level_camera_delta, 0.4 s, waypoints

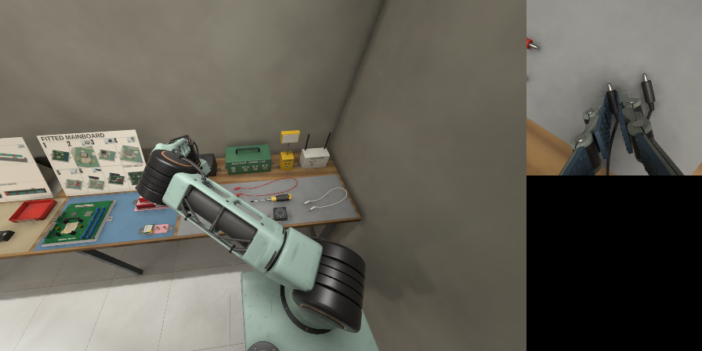R -262 716 478, 16 98 -14, -58 -2 -81, 10. Camera 751, 0 77 64, 100 0 0

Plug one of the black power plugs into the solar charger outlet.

R502475504501458500490
